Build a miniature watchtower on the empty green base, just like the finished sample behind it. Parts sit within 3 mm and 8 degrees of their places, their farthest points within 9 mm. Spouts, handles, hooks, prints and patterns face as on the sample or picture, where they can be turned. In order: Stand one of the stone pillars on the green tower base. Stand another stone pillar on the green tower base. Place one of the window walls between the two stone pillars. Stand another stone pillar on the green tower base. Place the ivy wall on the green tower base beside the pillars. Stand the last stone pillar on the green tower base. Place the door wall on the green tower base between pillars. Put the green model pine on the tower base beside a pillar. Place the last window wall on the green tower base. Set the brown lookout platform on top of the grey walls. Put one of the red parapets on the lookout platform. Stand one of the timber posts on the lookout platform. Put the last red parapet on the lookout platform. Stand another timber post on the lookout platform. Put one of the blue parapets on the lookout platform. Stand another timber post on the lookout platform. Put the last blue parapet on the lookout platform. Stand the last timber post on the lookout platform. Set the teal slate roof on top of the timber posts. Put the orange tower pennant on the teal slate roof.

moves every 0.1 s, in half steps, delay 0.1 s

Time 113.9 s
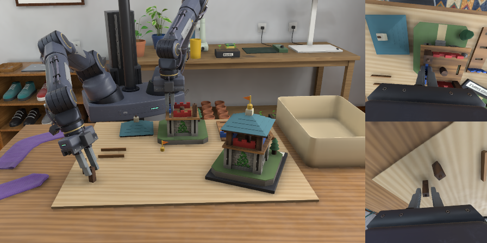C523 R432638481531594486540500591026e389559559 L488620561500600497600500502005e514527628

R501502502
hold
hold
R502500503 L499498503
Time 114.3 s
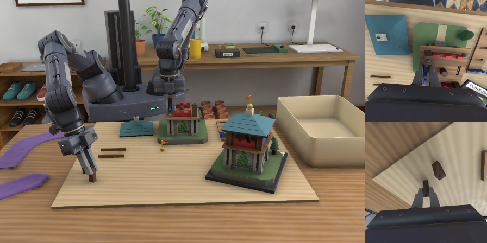C523 R432638481531594486540500591015e389559559 L488621561500600498600500502016e514527627

R502492503 L499480503
R499480503 L504458502498498501500
R499462503 L514438500498486501500
R503446505 L534430497500472500500
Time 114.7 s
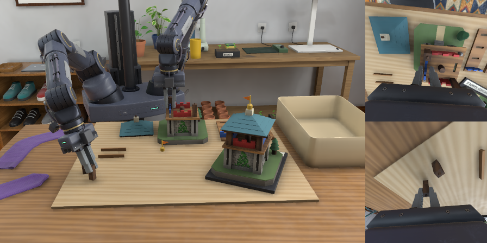C523 R432635481531594486540500591015e389558560 L489614561500600497600500504016e514526629

R513438516500498500500 L565444494501458502500
R526436533500496500500 L593466489501444502500
R549438557500494500500 L613486486502432499500
R562450574500490500500 L614502485502426499500
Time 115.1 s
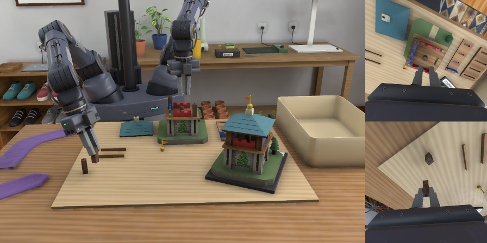C523 R436622485532594487539500592015e390550564 L504603559500600498592500539016e516524634

R569460584500488500500 L613518484500424500500
R574468588500488500500 L610532486500424500500
R577472589502488499500 L601550487500424500500
R575476590502486499500 L589568487500424500500e528536465
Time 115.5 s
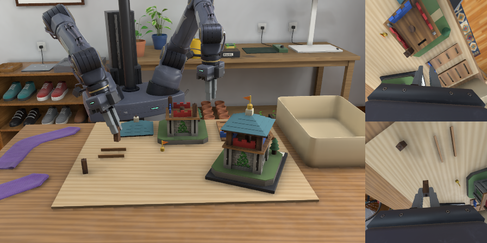C523 R451613503532594489531500595015e392538572 L529608555501600500556500583016e520527631

R574476588500486500500 L568582491498432501500e526538466
R575476590500484500500 L549592494498440501500
R573476591500484500500 L528584499500456500500
R572476589500486500500 L512568500499470498500
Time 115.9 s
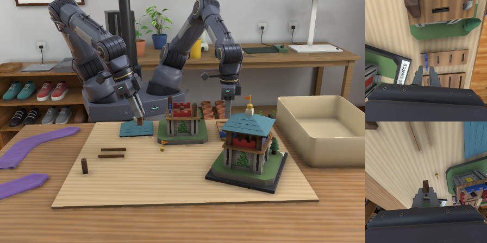C523 R468608522534594493520500598015e395530580 L542626553500600500511500599016e525536623

R575474590500486500500 L503548501499482498500
R574476588503484501500 L501530502500490500500
R571476587502486499500 L498516501
R575476590500486500500 L498510501498498501500
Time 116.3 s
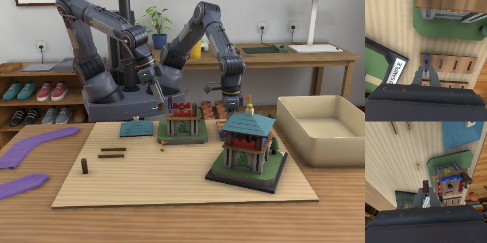C523 R484602541534594497509500600015e401526585 L544635553500600501498499600016e525540619

R572478589500486500500 L498506501
R575480590500488500500
R568488582500490500500 L498504501
R566498579502490499500
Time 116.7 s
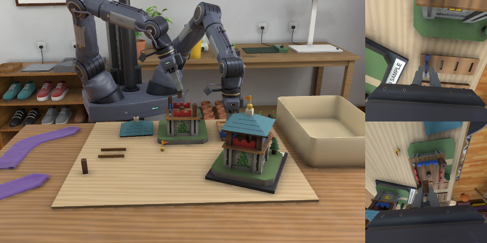C523 R498598558534594500501500600015e409524590 L544636553500600500497500600016e526540619

R553512563e535506503
R537522545499496498500e526508500
R516526525
R506524513500498500500
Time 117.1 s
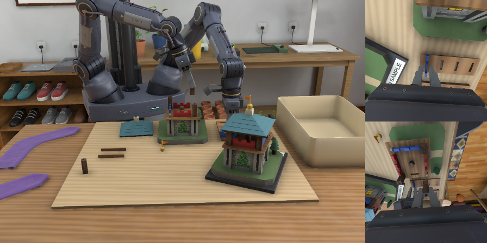C523 R511600572534594502495500600015e417525591 L544636553500600500497500600016e526540619

R501516504
R498512501
hold
R497504502
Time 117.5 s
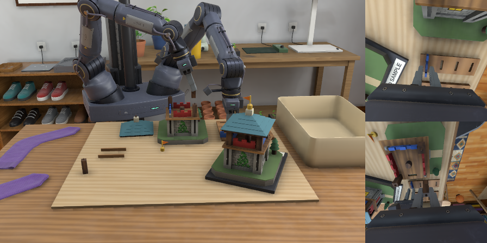C523 R511603573534594502495500600015e419526591 L544636553500600500497500600016e526540619

hold
R498502501
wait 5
R494502502 L496500501
hold
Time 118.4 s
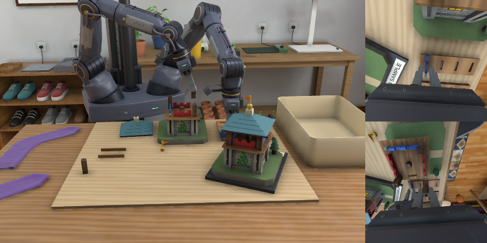C523 R511603573534594502495500600015e419526591 L544636553500600500497500600016e526540619

hold
hold
R497512499499502498500 L498512504
R497524499499506498500 L496524505501500497500
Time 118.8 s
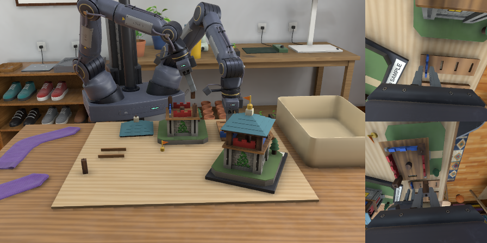C523 R511604573534594502495500600015e418526591 L543636552500600500497500600016e526540619

R497530499 L498528504
R497530502 L498524501
R498526501 L499518503
R498520501 L498512501
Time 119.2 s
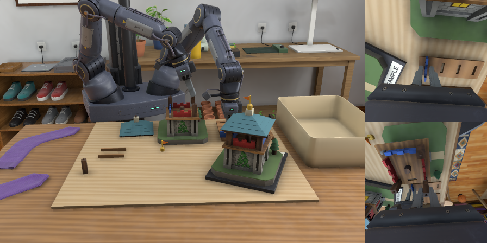C523 R511609573534594501497500600015e419527590 L543641553501600500497500600016e525542617

R498520504
R497520502
R497518502
R498514501
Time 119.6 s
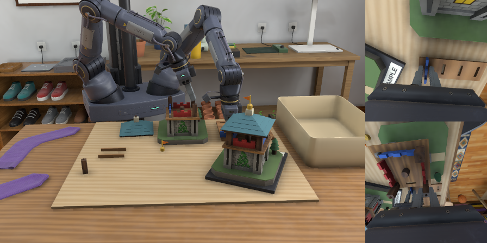C523 R511613573535594501497500600015e421528589 L543643553501600500497500600016e526543617

R498514501
hold
R498516501
R498514501
R497508502
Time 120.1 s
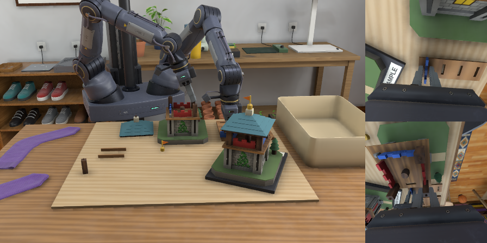C523 R511614573535594500497501600015e421528589 L543643553501600500497500600016e526543617

R496504501
hold
R497502502
hold
hold
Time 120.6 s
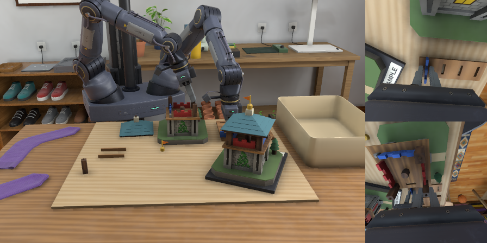C523 R511614573535594501497500600015e421528589 L543643553501600500497500600016e526543617

R497502502500500500516 L499500503500500500484
hold
hold
hold
hold
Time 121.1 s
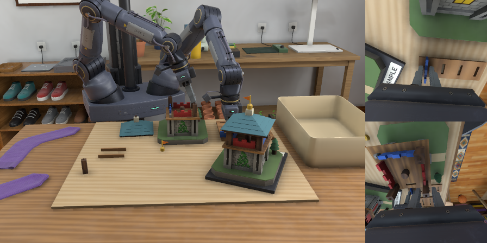C523 R511614573535594501497500600029e421528589 L543643553501600500497500600016e526543617

R498502501
R498488501 L498496501
R498464501 L497488502
R490454495500502500500 L497472502
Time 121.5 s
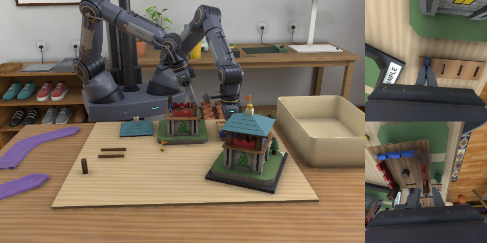C523 R511613573534594501497500600031e420528589 L543642553501600500497500600005e526543617

R477466484499506503500 L498454501
R456486462501512504500 L489438502500514500500
R432506439501522504500 L471426507500538500500
R413520425500530507500 L454424513500558500500
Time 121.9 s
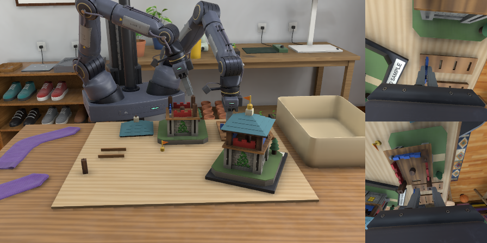C523 R506606569533594499502500600031e416525591 L543633553500600500501500600005e525538620

R410524420501534509500 L444434517500570500500
R407526415502538511500 L440442518501578502500
R405526416502542511500 L439450516502582499500
R407524420505544511500 L440454515502580499500
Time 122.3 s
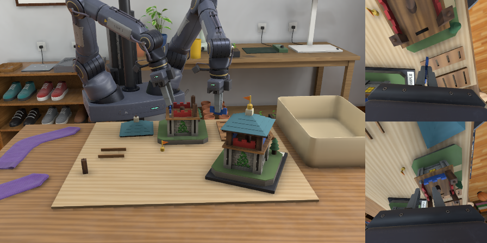C523 R487610551526596493527500596031e408524589 L531618556500600500550500587005e522530628

R406526421505546511500 L440454518501578502500
R407526420505548511500 L442456517501574502500
R404526419508550512500 L440460518500570500500
R406524421508548509500 L449474514500556500500
